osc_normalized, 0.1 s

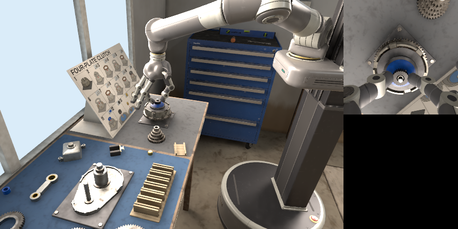R 682 156 100, 0 0 -100, 86 52 0, 24, tips 0 -25 175, 30 100 175, 0 22 177, -30 100 175. Camera 548 1079 570, 6 -86 -51, -99 -9 4

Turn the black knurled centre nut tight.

[0.000, 0.003, 0.000, 0.001, -0.001, -0.050, 0.87, 0.000, -0.028, 0.006, 0.000, 0.000, 0.000, 0.000, 0.041, 0.013, 0.000, 0.000, 0.000]
